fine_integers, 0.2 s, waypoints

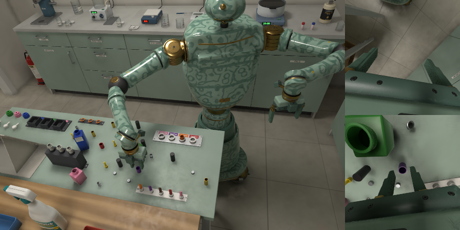R 472 -489 48, 0 0 -100, 35 94 0, 35. L 399 198 132, 0 0 -100, 0 100 0, 110. Base. Camera 1125 -323 952, -72 2 -69, 12 99 -9
47192,-48880,4812,-5611,-30876,31,3517,39904,19839,13241,0,-31405,-5,11000,0,0,0

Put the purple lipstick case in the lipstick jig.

47161,-48818,3261,-5619,-30884,39,3517,39903,19839,13240,-1,-31410,-3,11000,3,1,0
